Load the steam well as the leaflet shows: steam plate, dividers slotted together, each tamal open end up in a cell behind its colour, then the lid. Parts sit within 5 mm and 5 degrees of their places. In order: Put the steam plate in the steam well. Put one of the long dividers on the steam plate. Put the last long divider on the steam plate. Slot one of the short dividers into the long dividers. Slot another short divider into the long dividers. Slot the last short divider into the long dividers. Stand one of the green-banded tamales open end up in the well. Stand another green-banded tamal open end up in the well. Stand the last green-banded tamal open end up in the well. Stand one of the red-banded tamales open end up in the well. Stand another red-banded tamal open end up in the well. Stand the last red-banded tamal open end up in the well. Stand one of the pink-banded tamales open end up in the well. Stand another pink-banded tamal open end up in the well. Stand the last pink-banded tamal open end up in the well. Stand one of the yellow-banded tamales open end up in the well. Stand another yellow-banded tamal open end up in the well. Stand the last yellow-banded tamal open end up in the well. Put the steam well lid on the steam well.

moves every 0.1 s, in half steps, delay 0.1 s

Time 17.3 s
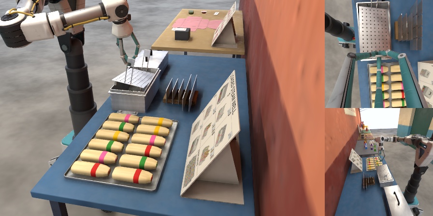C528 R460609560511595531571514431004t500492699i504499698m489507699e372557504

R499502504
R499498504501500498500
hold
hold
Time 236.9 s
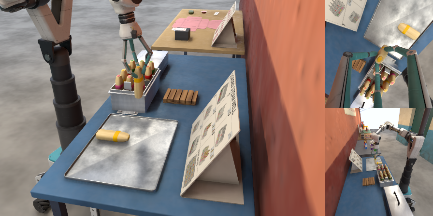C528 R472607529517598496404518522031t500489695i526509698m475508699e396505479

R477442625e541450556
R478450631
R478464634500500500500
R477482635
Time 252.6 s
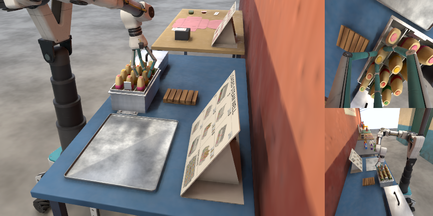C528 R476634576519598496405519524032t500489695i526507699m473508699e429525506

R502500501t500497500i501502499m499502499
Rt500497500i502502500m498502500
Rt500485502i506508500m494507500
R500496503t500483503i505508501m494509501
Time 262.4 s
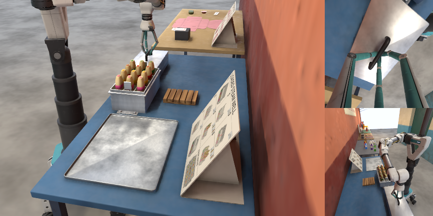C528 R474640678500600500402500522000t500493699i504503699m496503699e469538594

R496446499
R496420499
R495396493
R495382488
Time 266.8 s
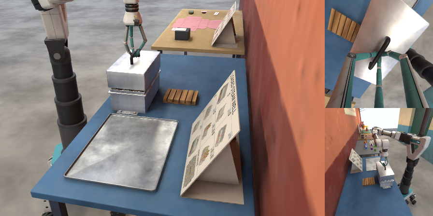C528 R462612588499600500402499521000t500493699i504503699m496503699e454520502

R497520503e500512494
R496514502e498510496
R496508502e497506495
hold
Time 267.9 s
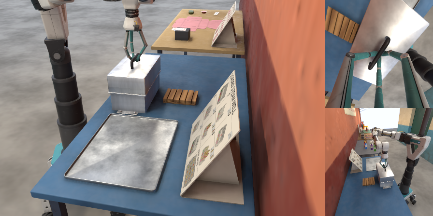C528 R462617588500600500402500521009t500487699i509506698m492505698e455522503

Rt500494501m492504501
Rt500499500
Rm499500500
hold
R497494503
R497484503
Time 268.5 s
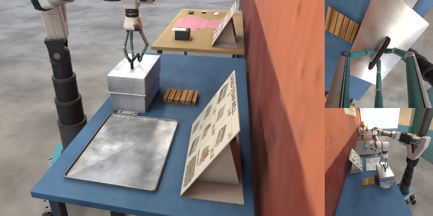C528 R462617588500600500402500521032t500477700i519511700m480511700e455522503

R497468503
R493440502
R486414504
R468396507
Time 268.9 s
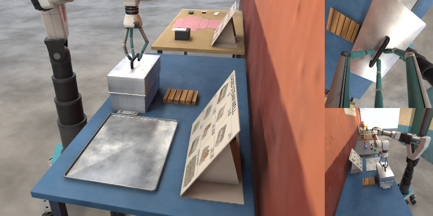C528 R462612588500600500402500521032t500477700i520511700m480511700e454520503

R447392513e480446496
R426402519e484448500
R419416521e488450505
R428440520
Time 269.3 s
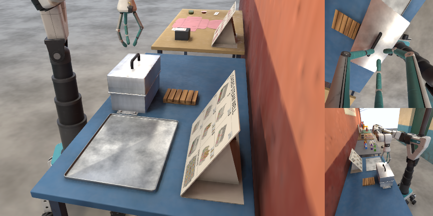C528 R455595590500600501402500521032t500477700i520511700m480511700e451511502

R447460513
R469480508
hold
hold
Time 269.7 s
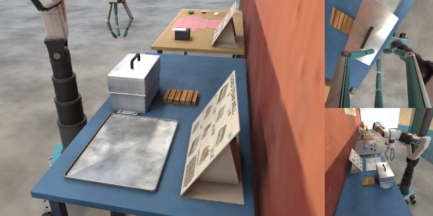C528 R445587592500600500402500521032t500477700i520511700m480511700e451506505

hold
hold
hold
hold
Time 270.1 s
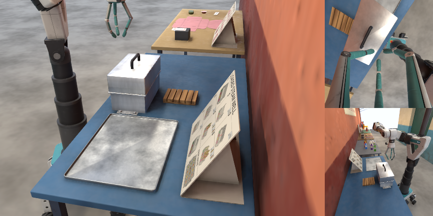C528 R445587592500600500402500521032t500477700i520511700m480511700e451506505

hold
hold
hold
hold
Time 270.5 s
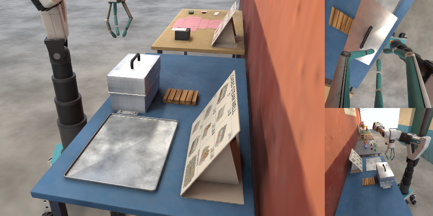C528 R445587592500600500402500521032t500477700i520511700m480511700e451506505

done
